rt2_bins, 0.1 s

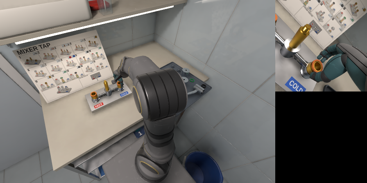R 477 -82 76, 0 -1 -100, 100 -2 0, 38, tips 13 13 104, 20 64 105, 5 65 106. Base. Head -34 50. Camera 3 115 592, 53 -36 -76, -56 -83 0

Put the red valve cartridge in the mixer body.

0 128 128 130 128 128 128 134 128 128 128 128 129 128 128 128 128 128 128 128 128 128
